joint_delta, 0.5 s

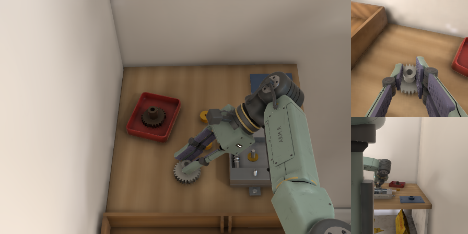R joints -38 108 85 128 123 99 -107, 740 -119 44, 76 24 -60, 30 -95 0, 21. Torso joints 555. Camera 691 514 992, 7 -62 -78, -100 -3 -6

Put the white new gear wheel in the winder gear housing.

R492530431489441522530479
